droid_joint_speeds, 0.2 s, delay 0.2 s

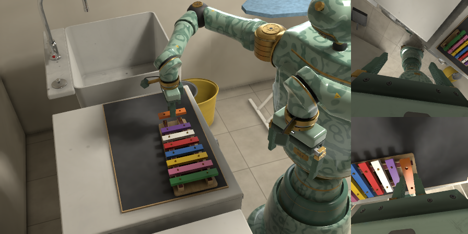R joints 94 88 -92 122 -125 102 26, 370 -413 90, 0 0 -100, -40 -92 0, 22. L joints 138 34 -100 105 163 -116 108, 416 133 328, 0 0 -100, 0 -100 0, 110. Torso joints 300. Base. Camera 996 492 1056, -43 -61 -67, -78 62 -6

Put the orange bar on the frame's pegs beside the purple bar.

[-0.02, -0.03, -0.01, -0.02, 0.00, -0.04, 0.02, 1.00, 0.00, 0.00, 0.00, -0.01, 0.00, 0.00, 0.00, 0.00, 0.000, 0.000, 0.000, 0.00]
